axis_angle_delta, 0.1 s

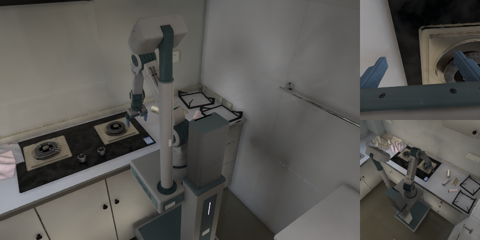R 523 12 76, 19 -2 -98, -1 100 -2, 110. Base. Camera -724 539 996, 68 -47 -56, -56 -83 2

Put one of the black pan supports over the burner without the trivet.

position: -0.5 -5.6 0.0; rotation: -0.18 0.07 -0.98 5.1
base: 0.0 0.0 0.0
